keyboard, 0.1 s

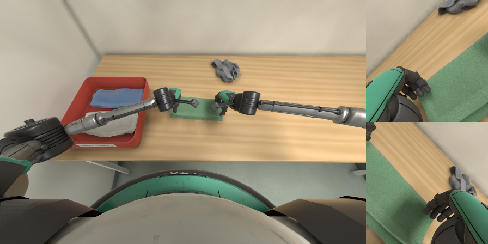R 180 492 359, 1 100 9, -14 -9 99, 54, tips 15 12 125, 21 81 126, 4 81 125, -12 82 122, -27 84 110. L -32 491 376, 0 99 10, -15 10 -98, 54, tips 15 -12 125, 21 -81 126, 4 -81 125, -12 -82 122, -28 -84 109. Base. Head 0 57. Camera 1355, 0 87 49, 100 0 0

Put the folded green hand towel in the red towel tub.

R> r3 s1 k1 x1 L> r3 k1 x1
